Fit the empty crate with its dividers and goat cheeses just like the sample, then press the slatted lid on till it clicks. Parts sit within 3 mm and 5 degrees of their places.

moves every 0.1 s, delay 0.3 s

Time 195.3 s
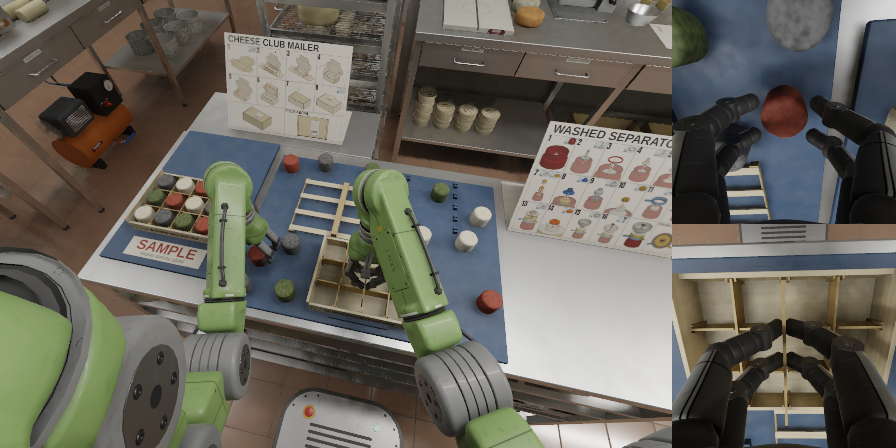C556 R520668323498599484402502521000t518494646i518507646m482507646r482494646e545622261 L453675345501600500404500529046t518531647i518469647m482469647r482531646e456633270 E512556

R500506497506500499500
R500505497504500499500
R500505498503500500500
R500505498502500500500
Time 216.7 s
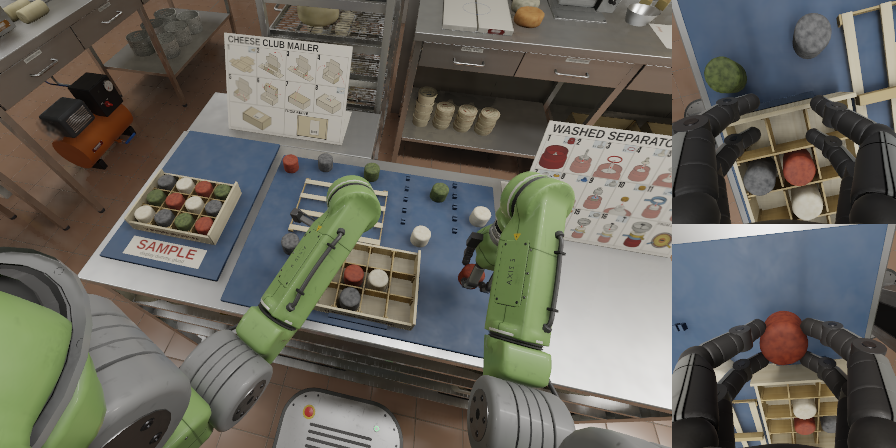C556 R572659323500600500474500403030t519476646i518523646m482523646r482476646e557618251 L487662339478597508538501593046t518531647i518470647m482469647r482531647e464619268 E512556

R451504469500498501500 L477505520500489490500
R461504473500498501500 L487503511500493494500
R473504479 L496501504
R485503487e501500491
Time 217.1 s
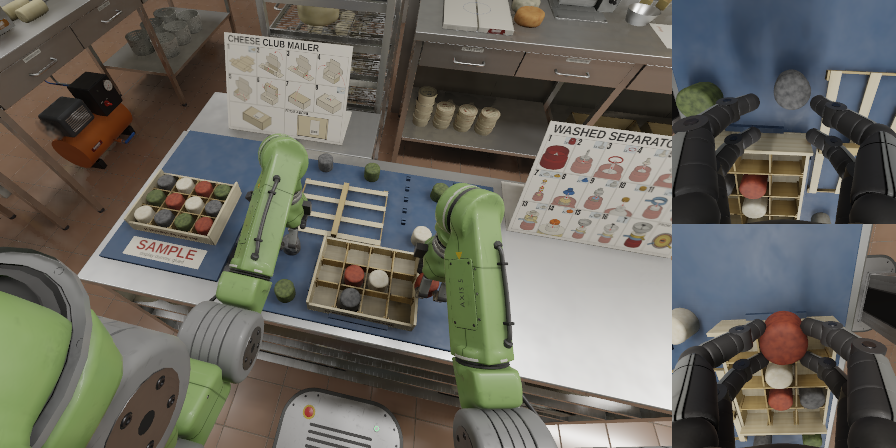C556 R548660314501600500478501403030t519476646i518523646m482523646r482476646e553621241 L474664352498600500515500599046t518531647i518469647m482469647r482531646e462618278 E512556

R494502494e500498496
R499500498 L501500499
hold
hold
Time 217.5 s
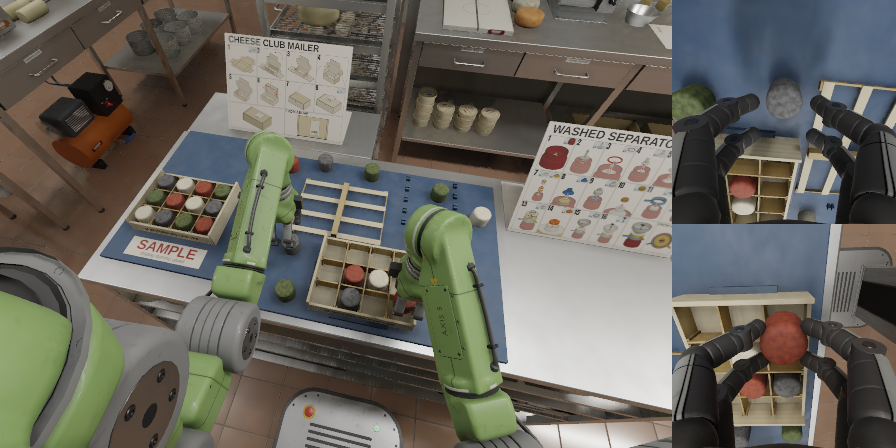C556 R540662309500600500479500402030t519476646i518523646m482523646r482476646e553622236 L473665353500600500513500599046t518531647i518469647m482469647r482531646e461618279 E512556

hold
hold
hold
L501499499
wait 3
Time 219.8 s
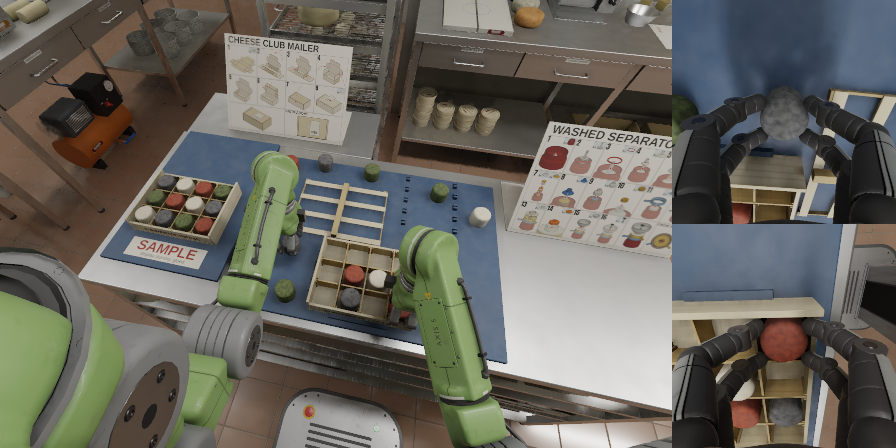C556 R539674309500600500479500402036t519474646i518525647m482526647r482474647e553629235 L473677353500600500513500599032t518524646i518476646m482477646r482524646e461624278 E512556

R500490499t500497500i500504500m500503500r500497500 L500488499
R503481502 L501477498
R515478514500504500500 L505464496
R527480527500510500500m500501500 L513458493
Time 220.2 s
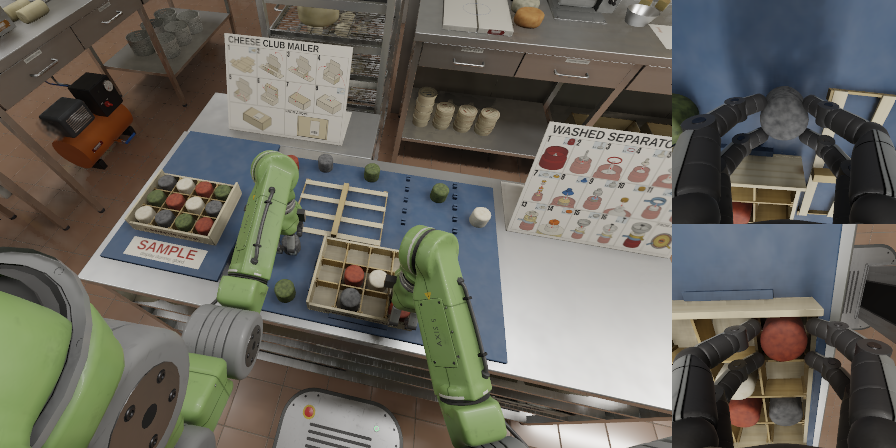C556 R539673309500600500479500402042t519471646i518529647m482529647r482471647e553629235 L473675353500600500513500599032t519524646i518476646m482477646r482524646e461623278 E512556

R536485537500519500500 L532468486500501500500t500496499i500505499r500495499
R542490542500527500500 L551483479i500506498m500505499e512492493
R544493544500530500500e504498526 L560493474499502500500r500494498e514501494
R544495544501530499500 L561496473499503500500e515501496
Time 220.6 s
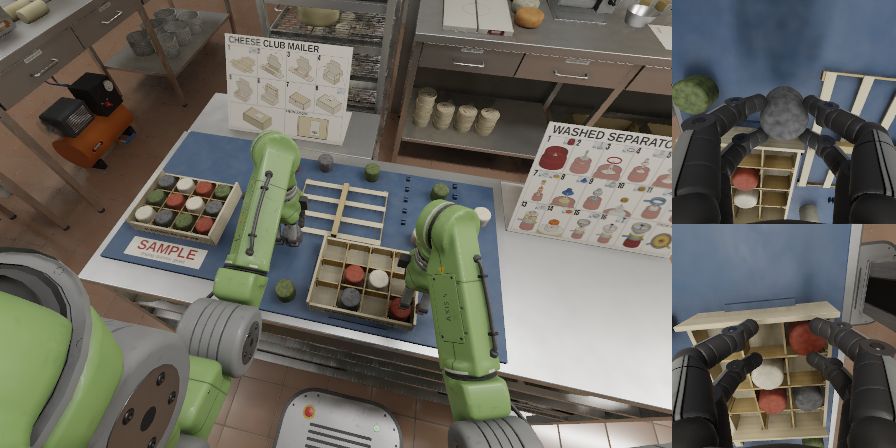C556 R550665319500600500464500407046t519469646i518531647m482531647r482469647e553624246 L480660350500600501513499599032t519524646i518476646m482477646r482523646e463616277 E512556

R543496544500530499500 L561498473
R543497544501531499500 L560501473500502499500
R542498544501531499500 L560502473500503499500
R542499544501530499500 L560503473
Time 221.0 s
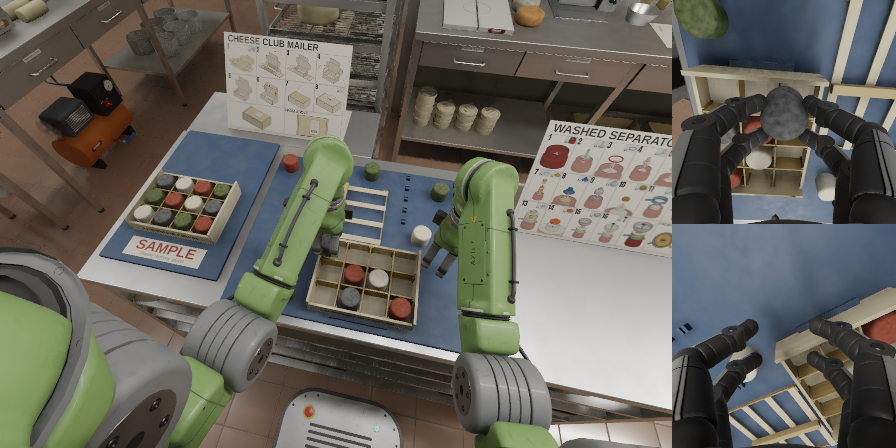C556 R568662338499600499427499431046t519469646i518531647m482531647r482469647e558620265 L505657339499600500516500599031t519524646i518477646m482477646r482523646e469614274 E512556

R543501544502530499500 L557505475499502499500
R543502544502530499500 L551506477499502499500
R539502541502529499500 L538505482
R534503536502526499500 L525503487500501499500
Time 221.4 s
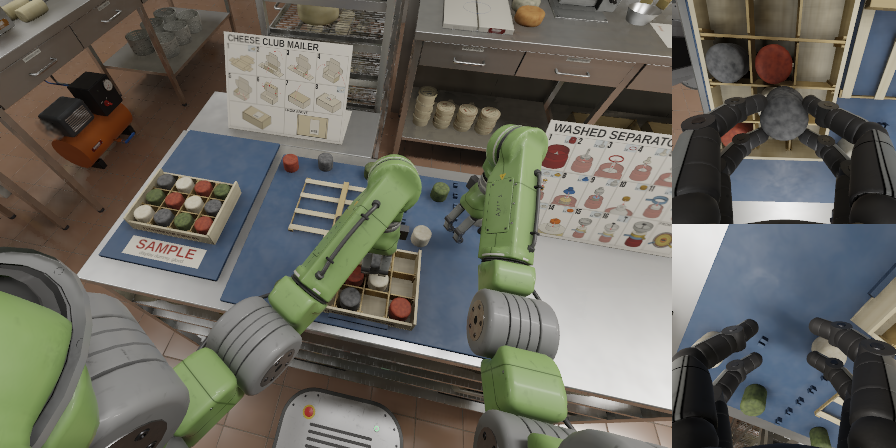C556 R584661355500600499406499465046t519469646i518531647m482531647r482469647e565617281 L528658330499600501519500598031t519524646i518477646m482477646r482523646e475613274 E512556

R524503527502519499500 L511501493
R515502518501513499500 L503500497
R506501509
R500500502502502499500 L498499499
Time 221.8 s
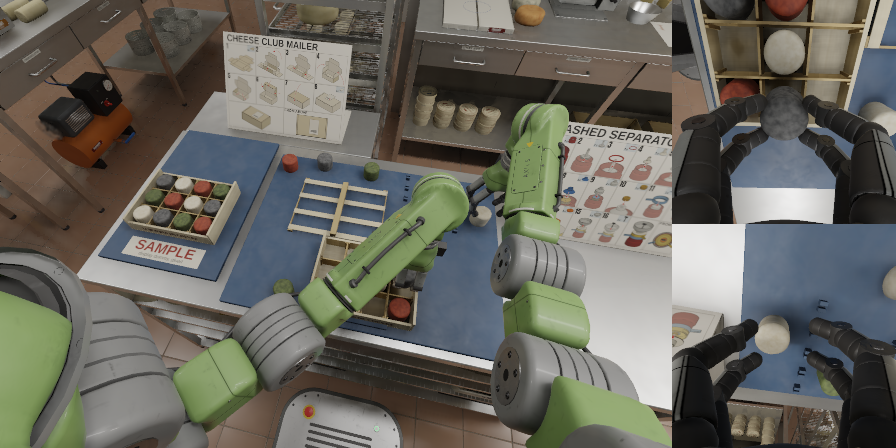C556 R602663373500600499400500507046t519469646i518531647m482531647r482469647e576605300 L542660323499600500521500598031t519524646i518477646m482477646r482523646e483612274 E512556

hold
R498499499501500500500
hold
hold
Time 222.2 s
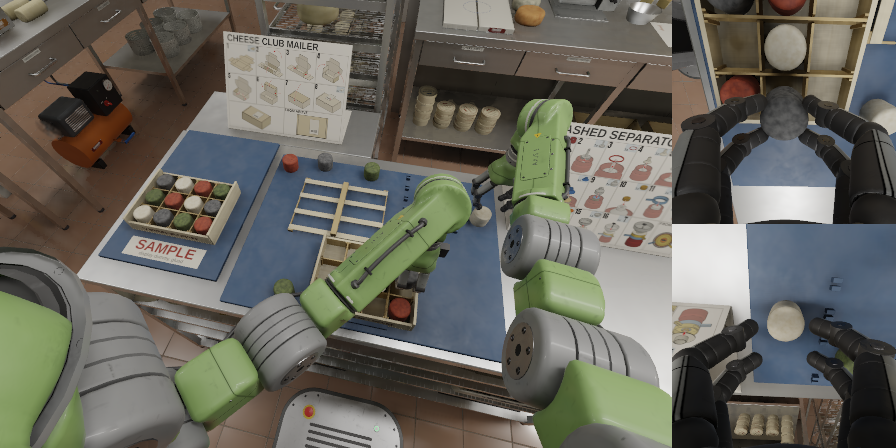C556 R604664375500600500401500513046t519469646i518531647m482531647r482469647e578603302 L543661323500600500521500598031t519524646i518477646m482477646r482523646e483612275 E512556

hold
hold
R497498498 L498499499
L497499499
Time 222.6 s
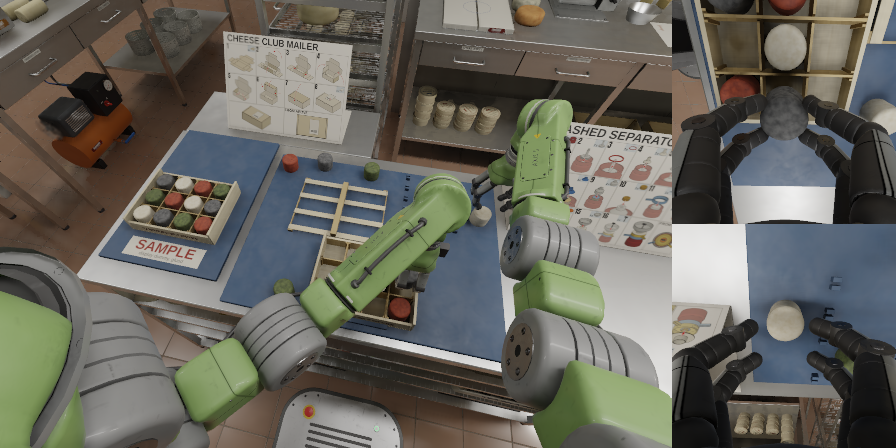C556 R604664376500600500401500512046t519469646i518531647m482531647r482469647e578602302 L543661323500600500521500598031t519524646i518477646m482477646r482523646e483612275 E512556

hold
R498499498
L499499500
hold
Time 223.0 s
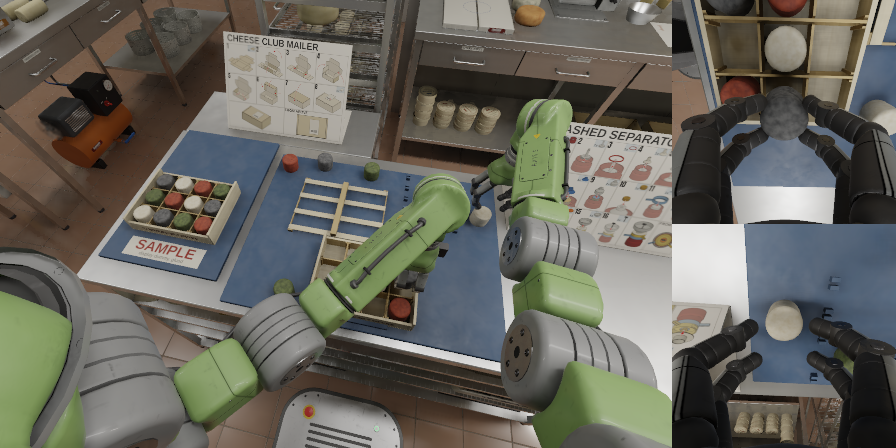C556 R604664376500600500401500512046t519469646i518531647m482531647r482469647e578603302 L542661323500600500521500598031t519524646i518477646m482477646r482523646e483612275 E512556

R499501498 L499502499
R499505498 L499506499
R499510498 L499512499
R499515498 L500517499
R499517498 L499519499
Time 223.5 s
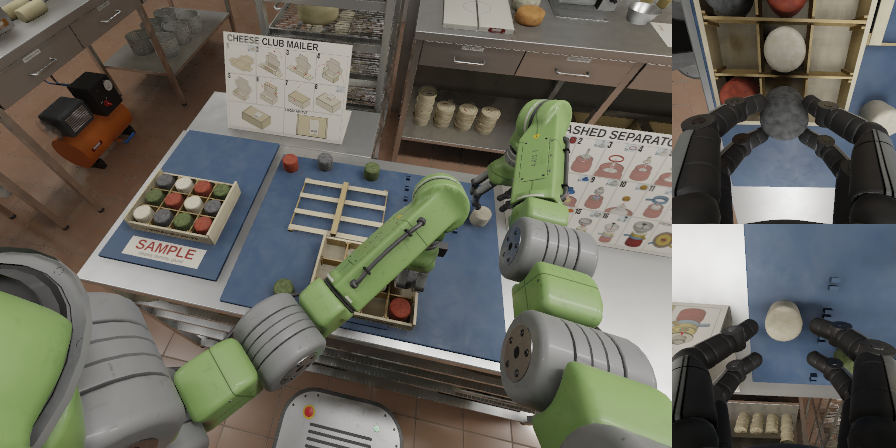C556 R603664375500600500401500512046t519469646i518531647m482531647r482469647e577603302 L542661323500600500521500598031t519524646i518477646m482477646r482523646e483613275 E512556

R498516499 L499518499
R499512499 L499515499
R498509498 L499511499
R499504498t500505500i500494500m500494500r500506500 L499506498t500498499i500503499m500502499r500497499
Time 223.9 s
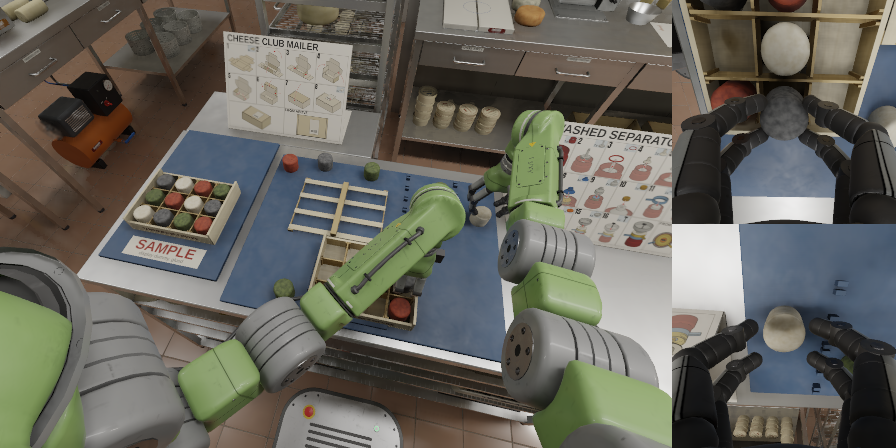C556 R603671375500600500401500512046t519469646i518531647m482531647r482469647e577605302 L542669323500600500521500598031t519524646i518477646m482477646r482523646e483617274 E512556

R499501498t500511500i500489500m500489500r500511500 Lt500501500i500501500m500501500r500499500
R499499499t500502499i500496499m500496499r500504499 Li500499500m500499500r500501500
Rt500505499i500493498m500492498r500508498 Lt500502500i500498500m500498500r500502500
Rt500503499m500495498r500505498 Lt500502500i500497500m500497500r500502500
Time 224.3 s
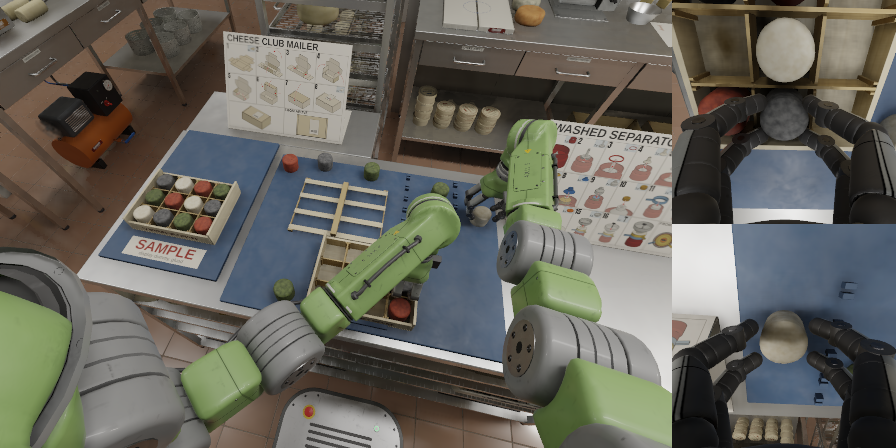C556 R604675375500600500401500512040t519472646i518528647m482528647r482472647e578605302 L542673323500600500521500598032t519524646i518476646m482477646r482523646e482618274 E512556

Ri500495499m500495499r500505499 Lt500503500i500497500m500497500r500503500
Li500497500m500497500r500503500
hold
L498494500t500505500i500495500m500494500r500506500
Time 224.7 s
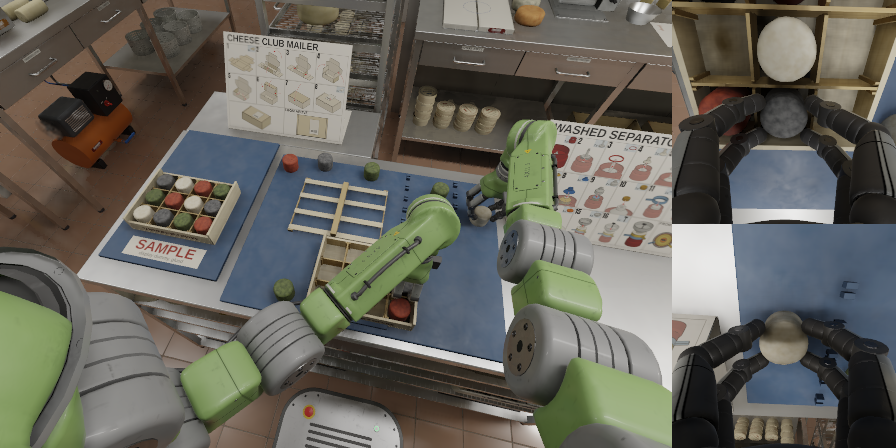C556 R604675375500600500401500512031t519476646i518524646m482523646r482477646e578605302 L542673323500600500521500598036t519527646i518474646m482474646r482525646e482618274 E512556

Rr500505499 L498484500t500508500i500492500m500492500r500508500
L495478509500497500500
L488478524500491501500
R498494498 L484483535500481503500
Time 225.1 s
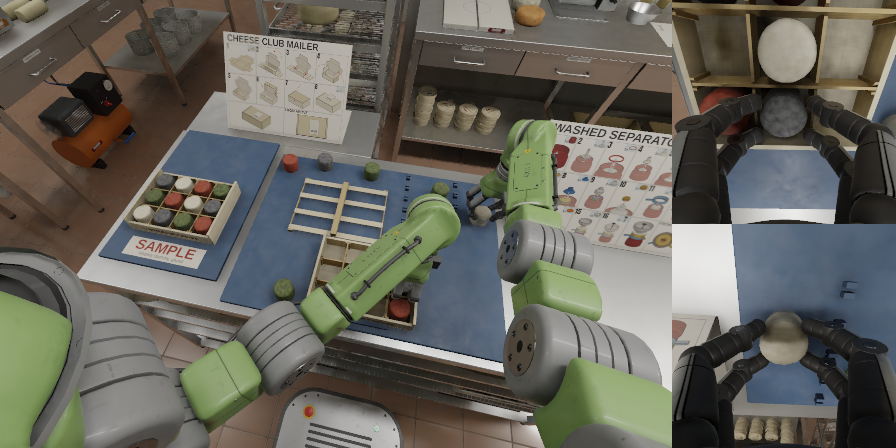C556 R603675375500600500401500512031t519476646i518524646m482523646r482477646e578605302 L542671323500600500521500598045t519531646i518470646m482470646r482530646e482617274 E512556

R498487499i500495499m500495499 L483488537500468504500
R499476499 L484492535500459505500
R499464498 L485494533499456506500
R489463494t500504499i500494499m500494499r500506498 L484494533498456505500
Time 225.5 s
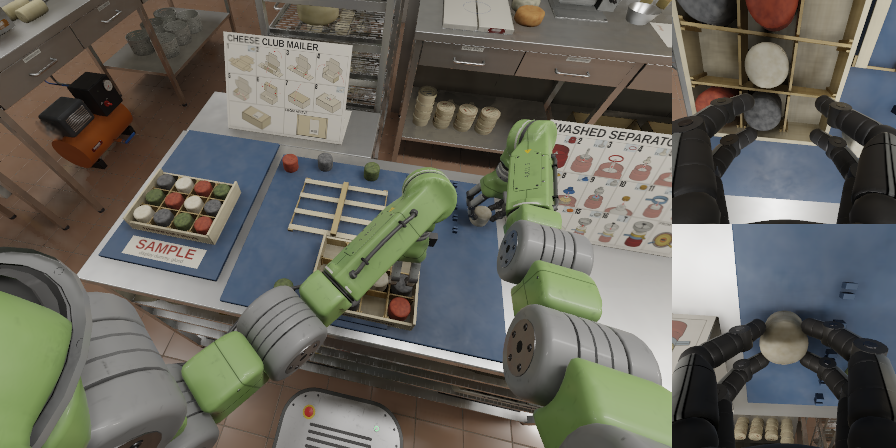C556 R603674375500600500401500512031t519476646i518524646m482523646r482477646e577605302 L538664334497600499500501600055t519536646i518464646m482465646r482535646e485611282 E512556

R472471488e495500498 L484495534498456505500e507481534
R456482483499501500500e478514488 L483496534497456504500e506489537
R449490481r500506499e474520485 L483497534496457503500e503492538
R446497480499502500500e474519485 L482498534496457502500e499491538
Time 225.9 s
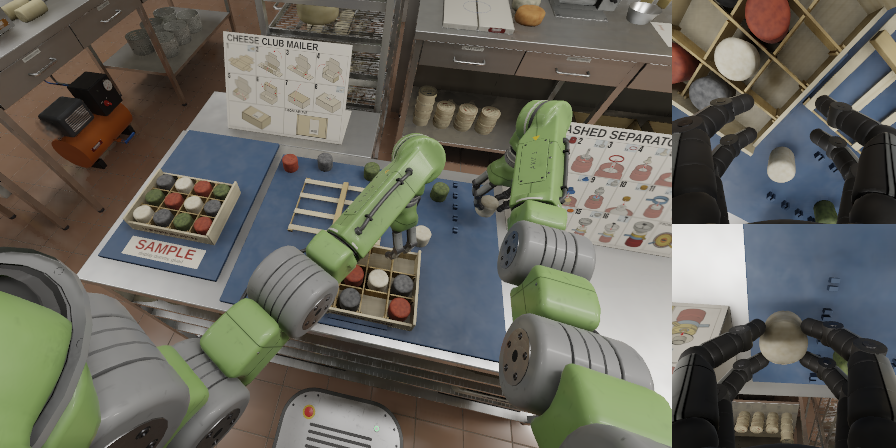C556 R600661374500600501401500512031t519476646i518523646m482523646r482477646e574605299 L531661349491599493439501579056t519536646i518464646m482465646r482535646e488602295 E512556

R447496481e475513486 L483496535496456502500e496488538
R448498480499501500500e476510485 L483497534495456501500e492490537
R447500480499501500500 L483497534495456500500e488489535
R447500480499502501500e487504494 L483498534496457499500e485489531
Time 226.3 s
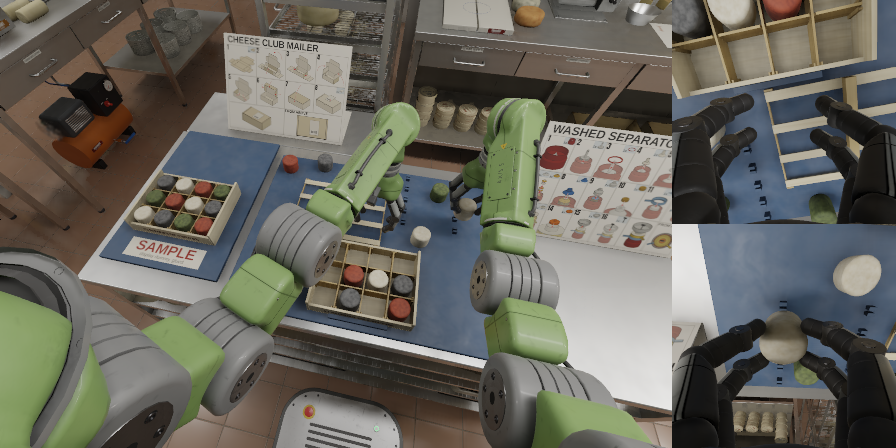C556 R580658367500600501401500515030t519477646i518523646m482523646r482477646e563615291 L524661364495598480403500526056t519536646i518464646m482465646r482535646e488598311 E512556

R447501480499502501500e479504485 L483498533496457498500e482490528
R447501480e479501483 L483498533496456497500e480488523
R448502479499501500500e480500484 L483499532497456496500e479488518
R449502480499502500500e481502488 L483499532498456496500
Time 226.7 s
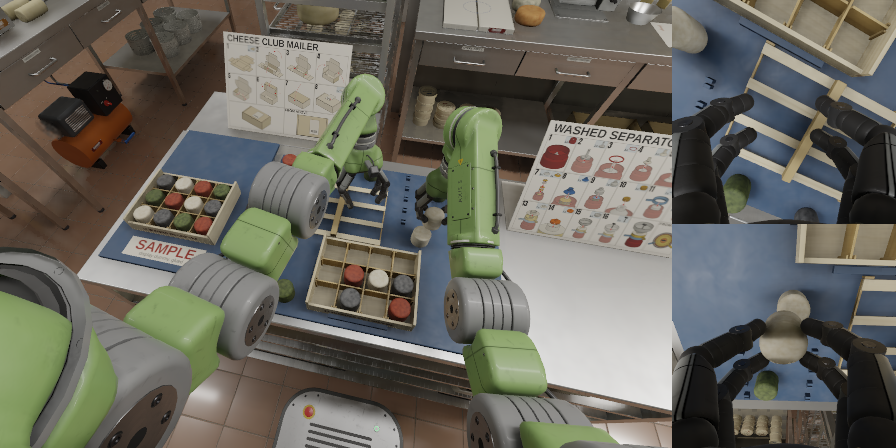C556 R557657359500600500401500517030t519477646i518523646m482523646r482477646e553617283 L518660379510596473408499462056t519536646i518464646m482465646r482535646e482592325 E512556

R449503481e482503490 L483500532498456495500
R453504482500502501500e484501491 L484500532499456494500
R458504484e492498495 L484500532500456494500e481520496
R467504486e488503496 L485501531501456495500e485525490
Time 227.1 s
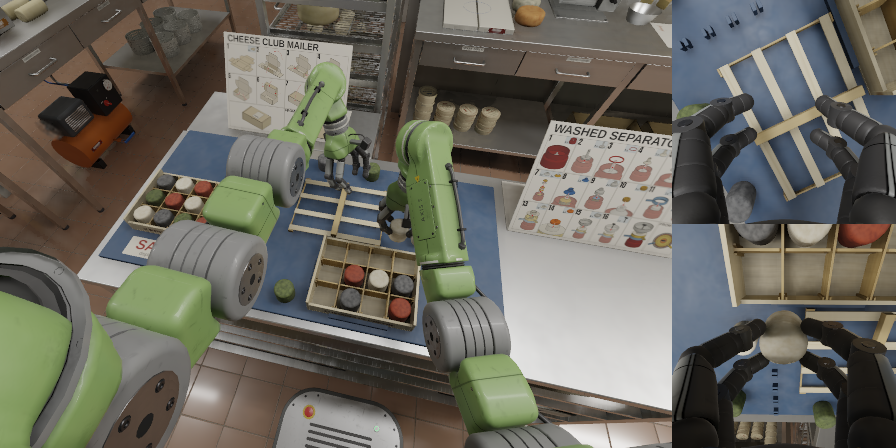C556 R535658350501600500402501519030t519477646i518523646m482523646r482477646e545618276 L511659394531593481451499413056t519536646i518464646m482465646r482535646e474588331 E512556

R477503490 L486502530502456495500
R487501494 L486500531503456495500
R495500496 L487503530504456495500
R500499498 L488502530505458496500
